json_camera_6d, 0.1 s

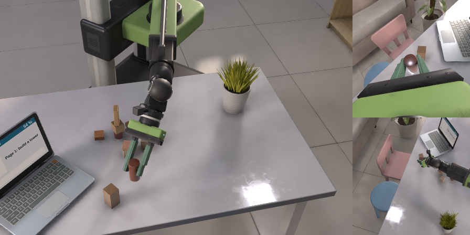R -130 158 1299, -32 95 -6, -92 -29 28, 34. Camera 1622, 3 -73 -68
{"arm": {"position": [-0.130, 0.158, 1.299], "rotation": [-0.244, -0.138, -0.960, -0.916, -0.292, 0.275], "gripper": 0.034}}

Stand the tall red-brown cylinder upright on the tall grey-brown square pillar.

{"arm": {"position": [-0.133, 0.159, 1.297], "rotation": [-0.240, -0.147, -0.959, -0.916, -0.293, 0.274], "gripper": 0.000}}
